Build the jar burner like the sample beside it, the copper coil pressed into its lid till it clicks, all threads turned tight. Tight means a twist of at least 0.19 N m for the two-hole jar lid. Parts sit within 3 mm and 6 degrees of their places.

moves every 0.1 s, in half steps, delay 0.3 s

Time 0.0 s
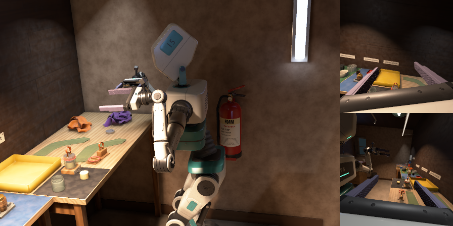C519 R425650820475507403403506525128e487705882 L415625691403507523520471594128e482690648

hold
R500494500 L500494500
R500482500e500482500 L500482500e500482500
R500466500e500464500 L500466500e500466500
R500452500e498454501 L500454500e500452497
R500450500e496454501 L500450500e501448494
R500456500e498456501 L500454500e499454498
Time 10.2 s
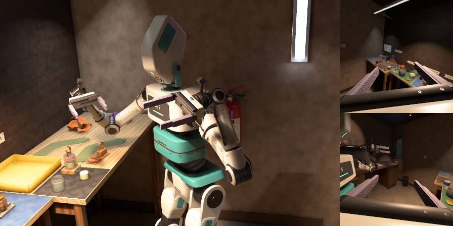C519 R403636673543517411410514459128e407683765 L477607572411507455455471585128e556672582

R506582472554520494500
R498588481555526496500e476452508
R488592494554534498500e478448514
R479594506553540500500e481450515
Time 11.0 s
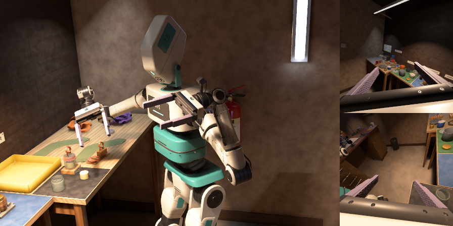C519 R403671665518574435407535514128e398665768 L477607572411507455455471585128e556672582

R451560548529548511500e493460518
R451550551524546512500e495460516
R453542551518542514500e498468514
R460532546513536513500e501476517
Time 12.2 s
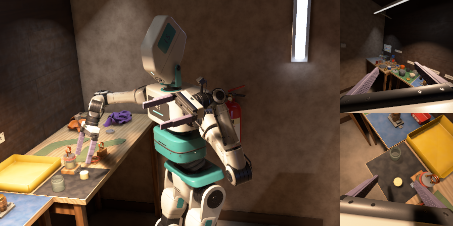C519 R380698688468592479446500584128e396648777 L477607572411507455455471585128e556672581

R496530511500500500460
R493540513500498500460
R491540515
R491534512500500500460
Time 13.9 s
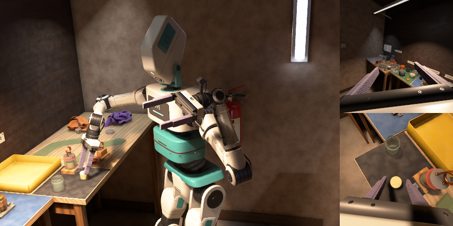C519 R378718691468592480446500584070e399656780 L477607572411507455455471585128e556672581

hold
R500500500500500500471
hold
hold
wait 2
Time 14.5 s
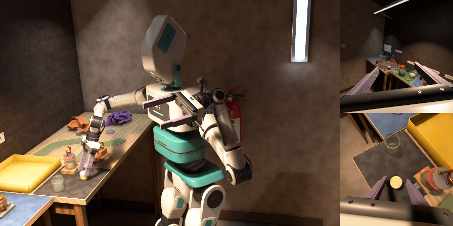C519 R378719691467592480446500584070e399656780 L477607572411507455455471585128e556672581

hold
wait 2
R498482497500498497500
R491462489502498496500
R476444476505496494500
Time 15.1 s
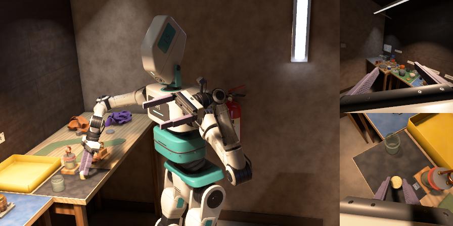C519 R378719691467592480446500584043e399656780 L477607572411507455455471585128e556672581

R461436462508494491500e477470447
R449434451507494490500e476466433
R448442446507496490500e479468423
R451458449505496491500
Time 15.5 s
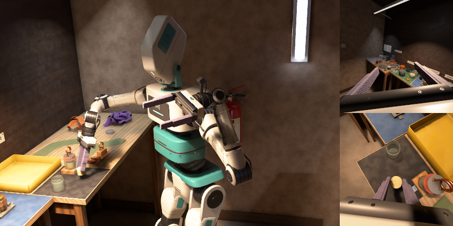C519 R373708686473595482444500583043e396652773 L477607572411507455455471585128e556672582

R455474454505496494500
R462490464505496496500
R472500474503498498500
R485502487
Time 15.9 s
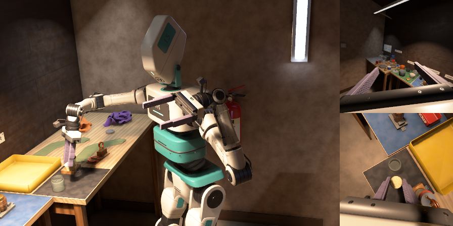C519 R362699675481597486441500581043e392646757 L477607572411507455455471584128e556672582

hold
hold
R498500501498500501500
hold
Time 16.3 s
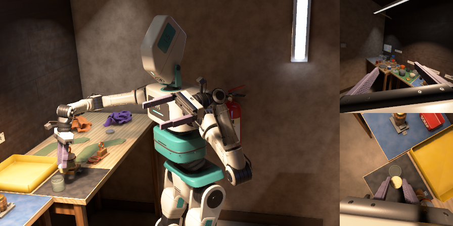C519 R358699671482598487440500580043e392645751 L477607572411507455455471585128e556672582

hold
hold
R491504489496500505500
R483508478493500510500
R478508471490500513500
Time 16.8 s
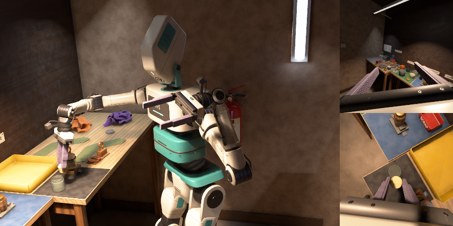C519 R358699671482597486440500580043e392646752 L477607572411507455455471585128e556672582

R477508470488500514500
R482508476490500513500
R488508484495500509500
R492510493496500505500
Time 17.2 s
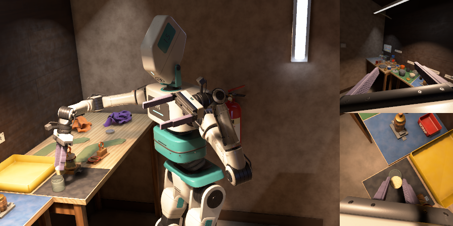C519 R354700667475595481440500580043e392647751 L477607572411507455455471585128e556672582

R498512497
R498516501
R500518500
R500520500
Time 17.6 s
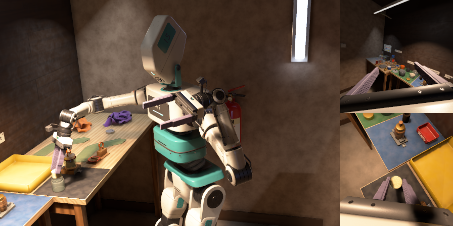C519 R352702664469592477440500580043e392649751 L477607572411507455455471585128e556672582

R500518500
R500512500
R500504500500500500523
hold
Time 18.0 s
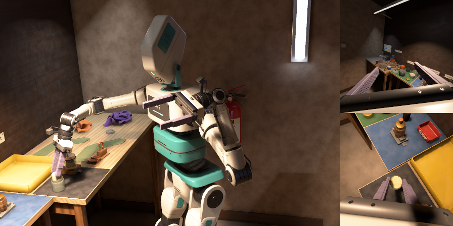C519 R352706664469592477440500580043e392651752 L477607572411507455455471585128e556672582

hold
hold
hold
hold
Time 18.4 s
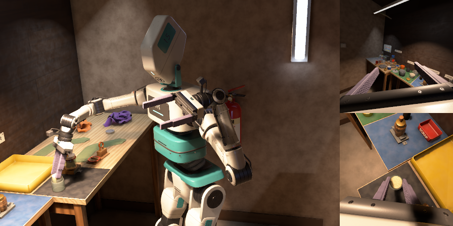C519 R352707664469592477440500580064e392651751 L477607572411507455455471585128e556672582

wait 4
R509490511500498500500
R522480526502496499526
R541476547502492499500
R557480564501488502500
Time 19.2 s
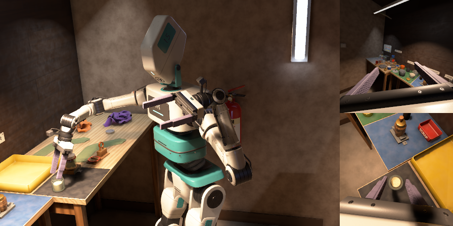C519 R353707665469592477440500580066e392651753 L477607572411507455455471585128e556672582

R567486580504488505500
R569488586506488505500
R565490591511488504500
R559496596514488505500
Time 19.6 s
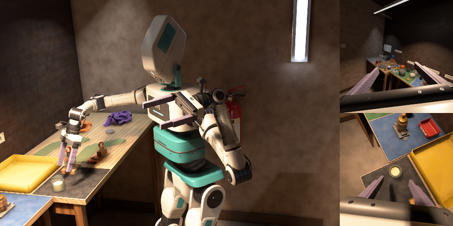C519 R364702677469592476434498575092e394649768 L477607572411507455455471585128e556672582

R550504601514488502500
R541512605513488500500
R527518608509486495500
R519522607501484492500
